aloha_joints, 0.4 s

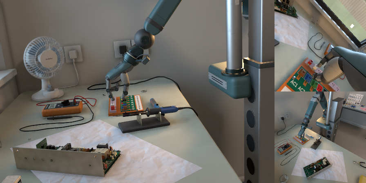R joints -86 29 111 1 -1, 82 571 56, 1 3 -100, 6 100 3, 12, tips 15 27 124, 15 66 125, 7 43 74. Torso joints 491. Base. Camera -1140 653 417, 95 -12 -27, -15 -98 -9
[-1.506, 0.512, 1.943, 0.014, -0.011, 0.13, 0.015, 0.027, 0.124, 0.015, 0.066, 0.125, 0.007, 0.043, 0.074, 0.491, 0.000, 0.000, 0.000]

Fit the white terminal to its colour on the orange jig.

[-1.511, 0.553, 1.874, 0.040, -0.084, 0.13, 0.015, 0.027, 0.124, 0.015, 0.066, 0.125, 0.007, 0.043, 0.074, 0.491, 0.000, 0.000, 0.000]
